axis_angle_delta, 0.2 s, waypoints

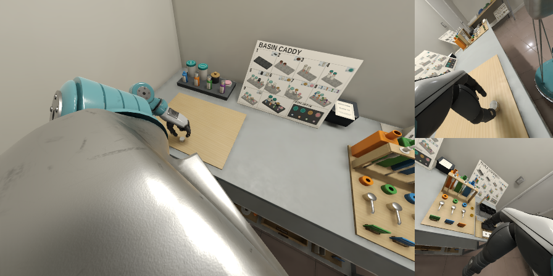R 461 -391 261, 0 -1 -100, 100 0 0, 96, tips 15 -12 123, 21 106 124, 4 106 125. L 211 413 54, 0 0 -100, -77 64 0, 21, tips 15 -22 124, 15 -72 125, 6 -43 74. Base. Camera 106 59 538, 32 47 -82, 83 -56 0

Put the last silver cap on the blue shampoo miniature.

left position: -0.1 0.1 -1.4; gripper: 1.8; thumb: 0.0 -0.3 0.0; index: 0.0 0.3 0.0; middle: 0.0 0.0 -0.1
base: 0.0 0.0 0.0
